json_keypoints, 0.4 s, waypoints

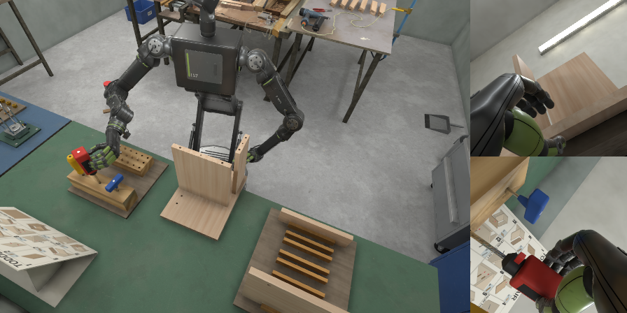R 601 -285 1014, 81 -58 -10, 56 82 -13, 38, tips 8 17 124, 21 70 126, 4 69 125, -12 67 122, -27 66 109. L 341 202 806, 93 -37 -1, 0 2 -100, 42, tips 15 -18 124, 21 -75 125, 4 -75 125, -13 -76 121, -28 -78 110. Base. Camera 1086 289 1778, -63 -8 -77, -19 98 6
{"right": {"points": [504.1, -215.9, 1025.2, 585.2, -308.5, 1017.3, 617.7, -261.5, 1009.7], "thumb": [7.9, 16.7, 124.1], "index": [20.8, 70.0, 125.6], "middle": [4.2, 68.7, 125.3], "ring": [-11.5, 67.3, 122.0], "little": [-27.5, 65.7, 109.0]}, "left": {"points": [230.1, 246.7, 807.0, 341.4, 202.6, 775.0, 341.5, 201.4, 836.7], "thumb": [15.3, -18.5, 124.3], "index": [20.9, -75.3, 125.3], "middle": [3.7, -75.0, 125.3], "ring": [-12.8, -76.1, 121.2], "little": [-27.8, -77.9, 109.7]}, "base": [0.0, 0.0, 0.000]}

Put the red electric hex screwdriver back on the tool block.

{"right": {"points": [503.5, -215.3, 1002.2, 588.9, -301.8, 993.6, 612.8, -267.1, 987.9], "thumb": [7.6, 37.6, 120.2], "index": [20.3, 60.1, 123.5], "middle": [4.9, 63.0, 124.2], "ring": [-11.3, 63.0, 120.8], "little": [-27.5, 65.6, 109.0]}, "left": {"points": [230.0, 246.5, 807.0, 341.3, 202.5, 775.2, 341.4, 201.3, 836.6], "thumb": [15.1, -18.2, 124.4], "index": [21.3, -75.9, 125.9], "middle": [3.7, -75.0, 125.4], "ring": [-12.1, -76.5, 121.7], "little": [-27.9, -78.0, 109.7]}, "base": [-0.1, -0.1, 0.000]}
